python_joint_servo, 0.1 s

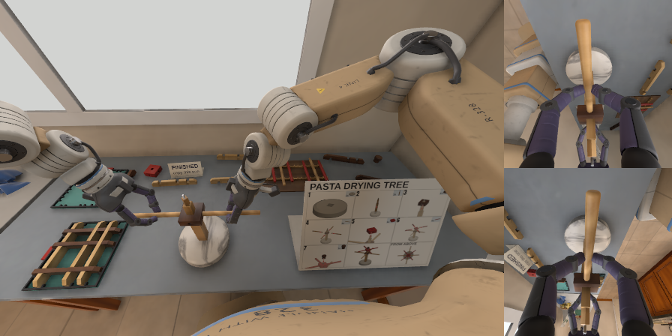R joints 108 17 -106 117 -53 0 25, 344 -35 196, 10 36 -93, -97 26 0, 6, tips 0 -11 145, 0 12 145. L joints 114 31 -123 99 -48 30 -33, 397 164 196, -10 -36 -93, 96 -28 0, 6, tips 0 12 145, 0 -11 146. Torso joints 523. Base. Camera 98 -23 614, 67 -21 -71, -29 -96 0
right.servo_j([1.880, 0.298, -1.844, 2.034, -0.931, 0.001, 0.444])
right.gripper.move(0.006)
right.move_thumb(0.000, -0.011, 0.145)
right.move_index(0.000, 0.012, 0.145)
left.servo_j([1.996, 0.533, -2.143, 1.727, -0.831, 0.516, -0.568])
left.gripper.move(0.006)
left.move_thumb(0.000, 0.012, 0.145)
left.move_index(0.000, -0.011, 0.146)
torso.move(0.523)
base.move(0.000, 0.000, 0.000)

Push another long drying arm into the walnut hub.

right.servo_j([1.863, 0.326, -1.847, 2.055, -0.908, -0.031, 0.427])
right.gripper.move(0.000)
right.move_thumb(0.000, 0.006, 0.137)
right.move_index(0.000, -0.014, 0.131)
left.servo_j([1.982, 0.549, -2.144, 1.718, -0.817, 0.527, -0.585])
left.gripper.move(0.000)
left.move_thumb(0.000, -0.005, 0.136)
left.move_index(0.000, 0.015, 0.132)
base.move(0.000, 0.000, 0.001)
